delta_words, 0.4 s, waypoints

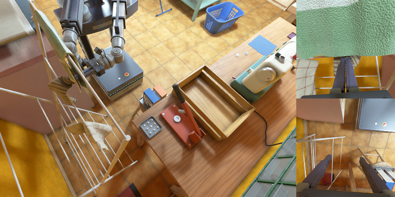R -366 803 547, 0 100 0, 79 0 62, 80. L -296 558 357, -74 -3 -67, -67 1 74, 2. Camera 1613, 6 89 44, 100 -6 0

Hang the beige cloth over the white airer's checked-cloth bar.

R right 0 tipaway 0 L right 3 down 29 away 2 tipaway 5 tipright 5 close 2
